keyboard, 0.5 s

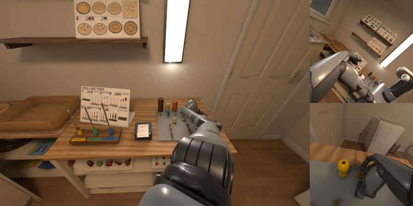R 381 653 713, 5 94 33, 95 6 -31, 19, tips 17 21 108, 26 71 109, 6 44 75, -13 40 66. L -243 30 -293, 67 24 70, 72 1 -70, 96, tips 17 13 122, 29 -106 123, 6 -107 125, -18 -107 121. Base. Head -62 34. Camera 662, 0 56 83, 100 0 0

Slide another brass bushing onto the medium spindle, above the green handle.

R> x18 thumb 0 12 0 index -1 -12 0
